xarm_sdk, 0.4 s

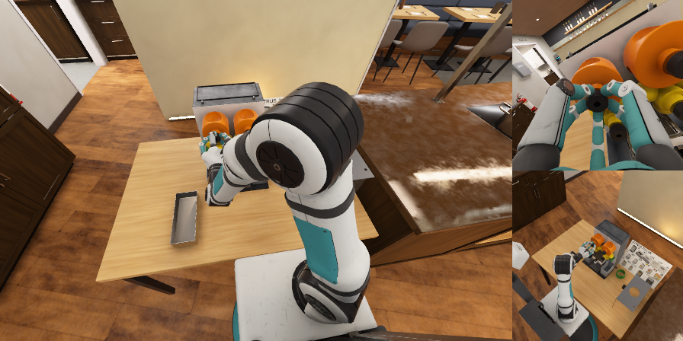R 580 243 327, 100 1 -1, 0 -14 -99, 28, tips 0 -22 145, 20 -6 146, 13 18 145, -12 18 146, -22 -6 146. Base. Head -9 52. Camera 17 177 823, 61 -9 -78, -15 -99 0
arm.set_servo_cartesian([580.2, 243.0, 327.1, -90.3, -8.3, -89.4])
arm.set_gripper_position(148)
arm.move_thumb(0.0, -21.8, 145.3)
arm.move_index(20.4, -6.3, 145.8)
arm.move_middle(12.6, 17.7, 145.0)
arm.move_ring(-12.3, 18.1, 145.7)
arm.move_little(-21.9, -6.2, 145.8)
base.move(0.0, 0.0, 0.0)
head.move(-8.6, 51.5)

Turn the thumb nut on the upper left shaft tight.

arm.set_servo_cartesian([579.1, 243.5, 327.7, -89.9, 39.5, -89.4])
arm.set_gripper_position(66)
arm.move_thumb(0.0, -10.4, 139.7)
arm.move_index(2.3, -0.4, 135.8)
arm.move_middle(4.5, 4.7, 136.9)
arm.move_ring(-2.4, 1.1, 134.7)
arm.move_little(-3.0, -3.1, 135.8)
base.move(0.1, -0.1, 0.0)
